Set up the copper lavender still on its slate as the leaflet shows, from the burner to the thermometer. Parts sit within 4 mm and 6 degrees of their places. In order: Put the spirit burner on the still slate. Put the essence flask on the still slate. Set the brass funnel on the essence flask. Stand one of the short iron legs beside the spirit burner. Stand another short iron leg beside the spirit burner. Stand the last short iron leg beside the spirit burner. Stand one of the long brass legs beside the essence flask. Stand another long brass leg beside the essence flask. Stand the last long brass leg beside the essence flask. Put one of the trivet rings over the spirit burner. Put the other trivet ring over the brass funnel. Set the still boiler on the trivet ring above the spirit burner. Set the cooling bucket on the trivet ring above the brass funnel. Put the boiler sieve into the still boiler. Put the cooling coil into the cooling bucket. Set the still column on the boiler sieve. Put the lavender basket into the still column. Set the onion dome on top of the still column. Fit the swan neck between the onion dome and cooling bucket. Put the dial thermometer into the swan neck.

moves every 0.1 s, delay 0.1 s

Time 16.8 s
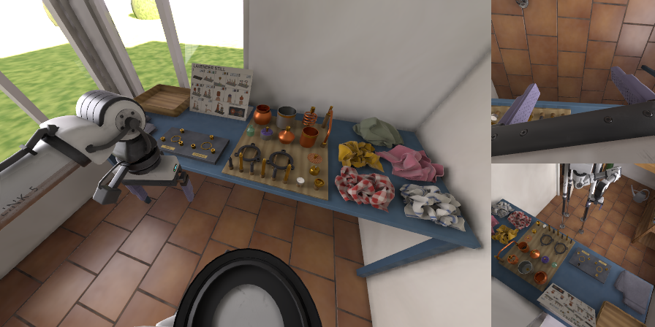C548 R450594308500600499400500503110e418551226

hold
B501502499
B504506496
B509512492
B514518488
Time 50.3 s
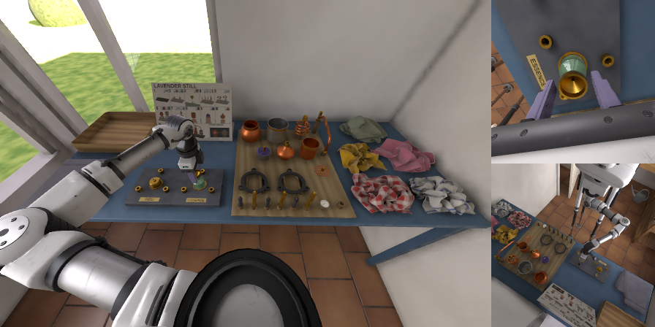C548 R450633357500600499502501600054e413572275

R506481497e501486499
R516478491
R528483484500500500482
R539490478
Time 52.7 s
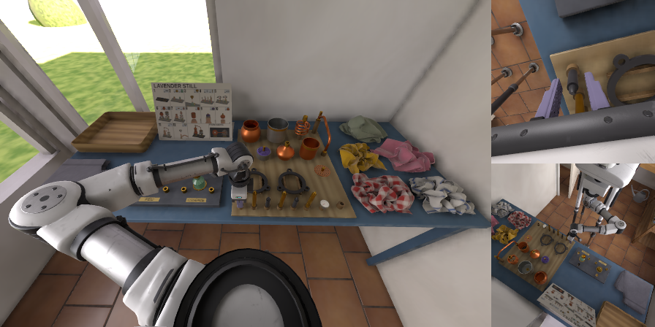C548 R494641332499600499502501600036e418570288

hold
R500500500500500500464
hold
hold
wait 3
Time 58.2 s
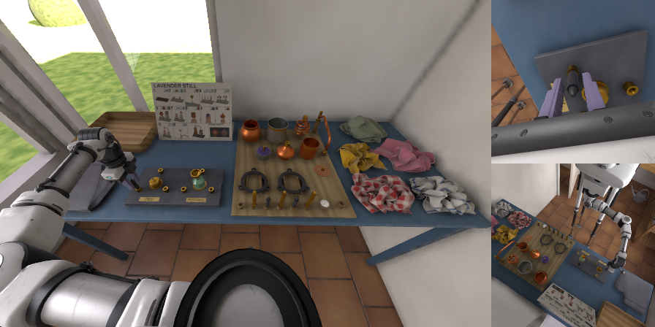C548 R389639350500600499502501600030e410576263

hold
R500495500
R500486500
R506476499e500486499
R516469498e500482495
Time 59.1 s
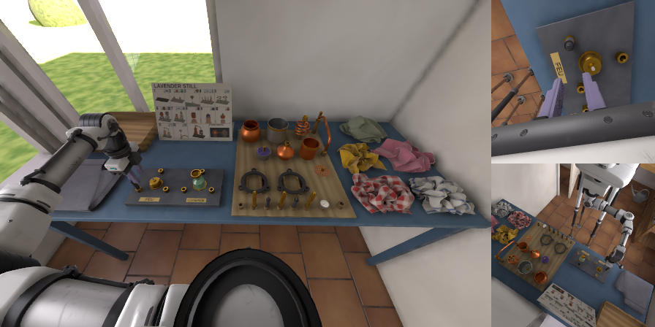C548 R403625348499600499502501600032e410569259

R558492492e501491495
R559493492e501492498
R559494492e501493501
R559493492e501494505
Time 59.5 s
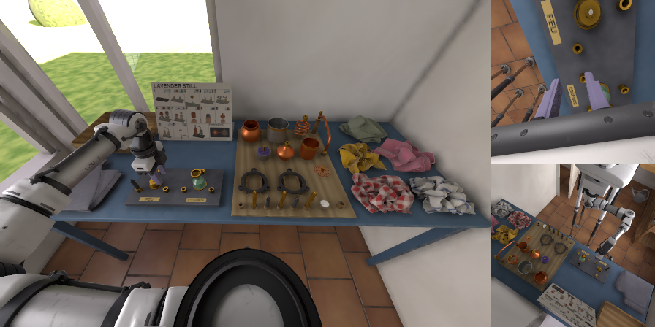C548 R427622345499600499502501600036e411566257

R559493492e502493510
R559494492e503491514
R559494492e503491516
R559493492e504491520
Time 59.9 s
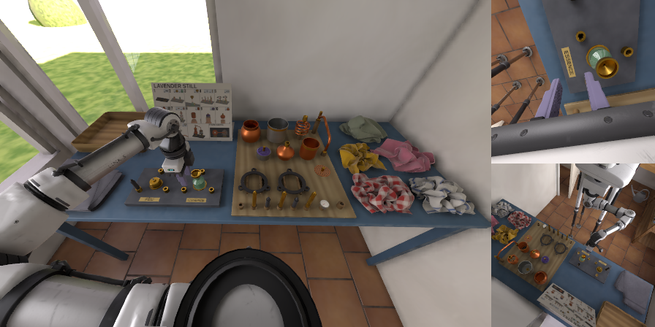C548 R450619341499600499502501600036e411562260

R559493493e505490524
R559494493e508489530
R559495492e510489533
R559496492e513489537
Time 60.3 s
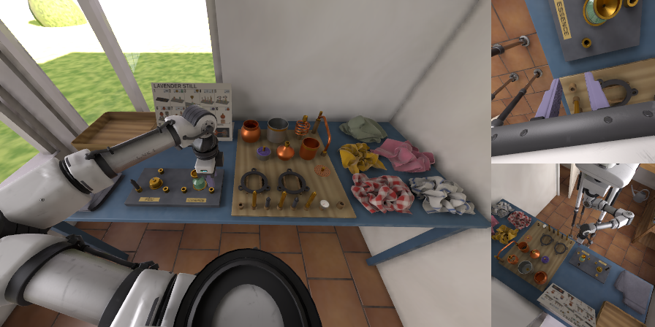C548 R474616338499600499502501600036e414558270

R559497493e516489540
R559500493e520489543
R558504492e523491544
R558508492e526493546
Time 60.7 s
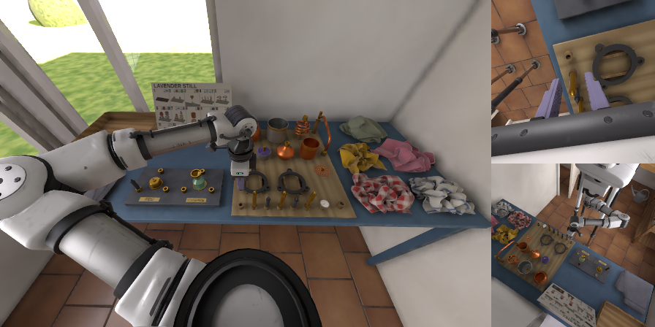C548 R498616335499600499502501600036e421553286

R552515493e527498544
R543524494e526503539
R528527496e518507527
R514524498
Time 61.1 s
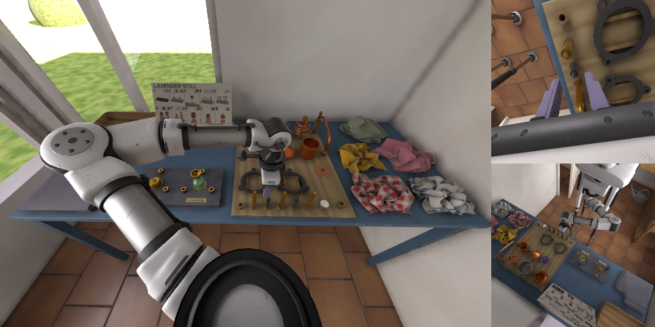C548 R518623332498600499502501600036e432552305

R504516500
hold
hold
R500500500
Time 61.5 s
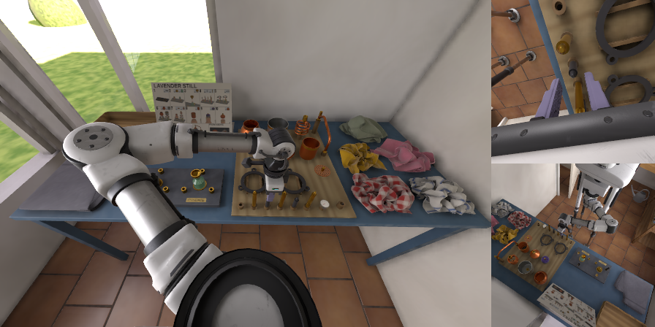C548 R520628332499600499502501600036e435554309

hold
R500504500
R500510500
R501518500
R500525500
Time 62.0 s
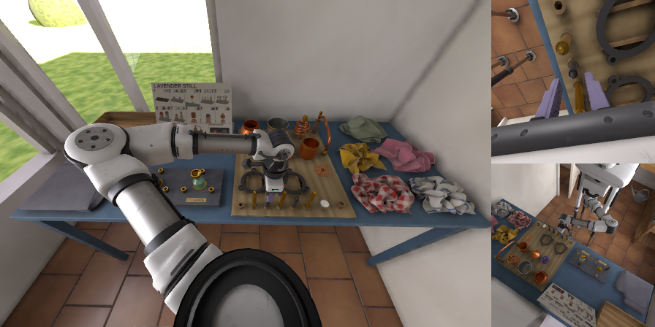C548 R520630332499600499502501600036e435555309

R500525499e501510505
R500520499
R500512500
hold
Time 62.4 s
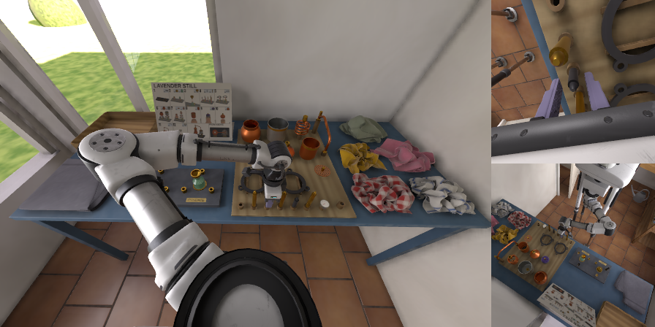C548 R520640332499600499502501600036e436560312

hold
R500500500
R500500500500500500464
hold
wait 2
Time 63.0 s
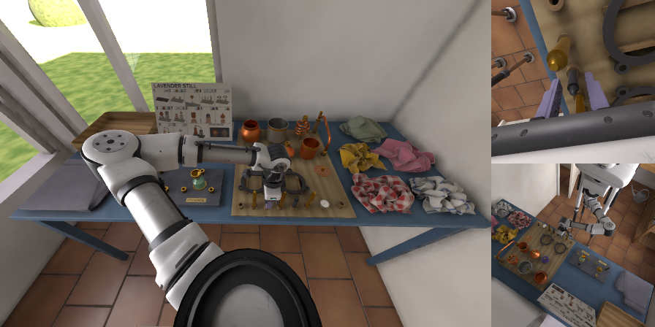C548 R520641332499600499502501600036e436560312

hold
hold
hold
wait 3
R500492500
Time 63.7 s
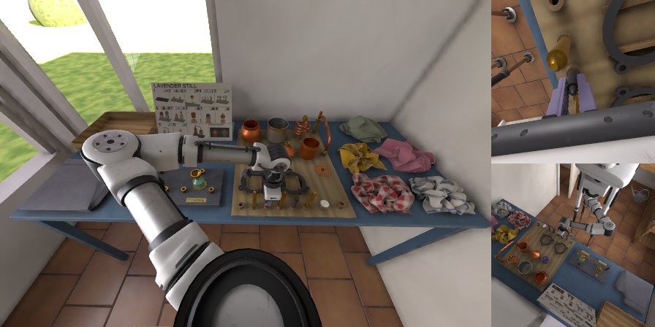C548 R520641332499600499502501600015e436560312

R500482500
R498469502
R494460504e495480487
R487455510e491478481
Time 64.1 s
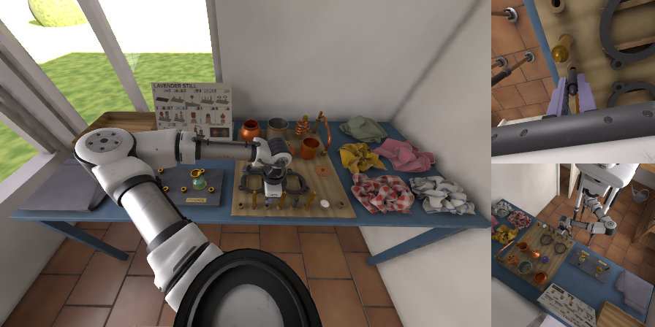C548 R520634332499600499502501600015e435558310

R479456516e487482477
R469462522500500500500e486490476
R462470525e484497476
R457480527e484501477
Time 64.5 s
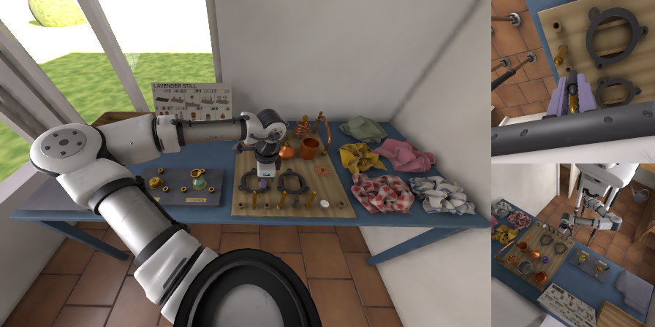C548 R512617338499600499502501600015e430551301

R455487528e486503479
R453492528e488505482
R451496527e488508483
R450500525e489508484
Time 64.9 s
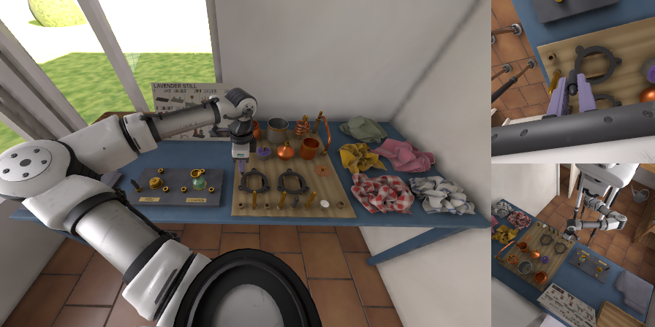C548 R494610349500600499502501600015e424552293

R449503524e491507486
R449505522e492508488
R449506521e492510489
R448507519e494510492
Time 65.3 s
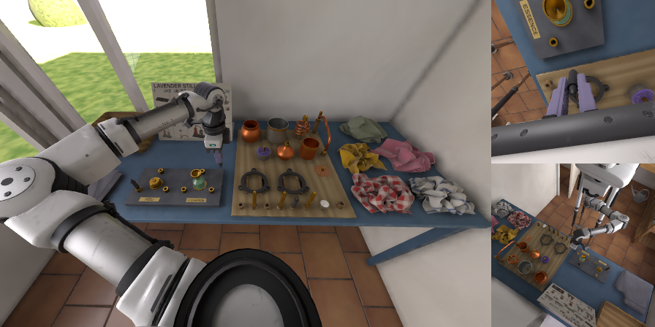C548 R473611359500600499502501600015e420555287

R448507518e495509493
R447506516e495509493
R447507515e496508495
R446508513e497508497
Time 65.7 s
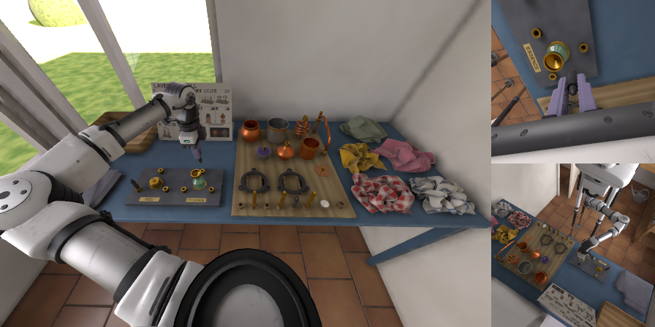C548 R452614367500600499503501600015e418560284

R447509512e498507499
R447510510e498509500
R447511509e499509502
R447513507e499511502
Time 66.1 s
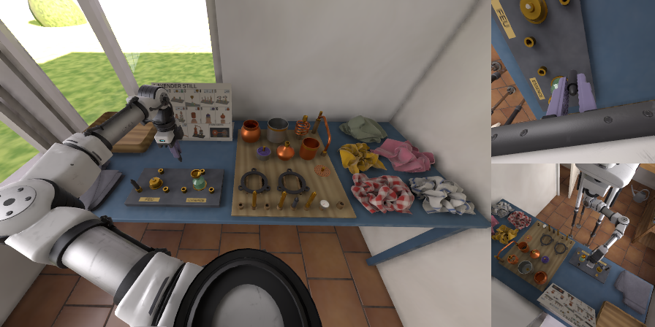C548 R430618372500600499502501600015e417563283

R449516506e500511505
R455519505e501511506
R464522503e501511506
R478521502e500512503
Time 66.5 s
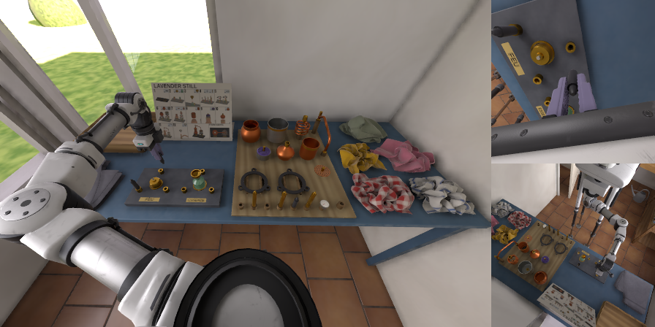C548 R409624374500600499502501600015e417568285

R490517501e499511502
R498509501e500504501
R500504500
hold
